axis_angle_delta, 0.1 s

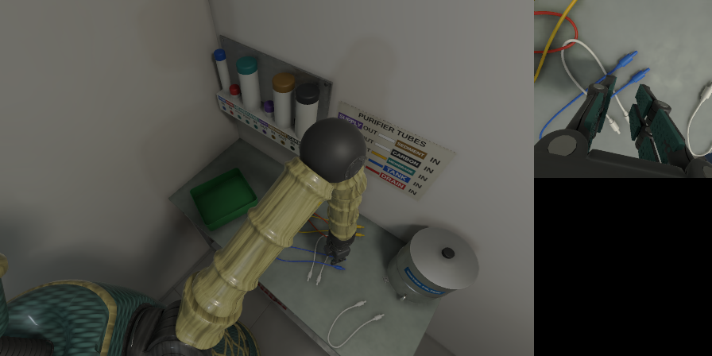R 350 -669 105, 1 -4 -100, -96 -29 1, 30. Base. Camera 18 -454 1174, 57 3 -82, -5 -100 -7

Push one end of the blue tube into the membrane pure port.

position: -0.6 0.1 -0.7; rotation: 0.00 0.00 -1.00 9.5
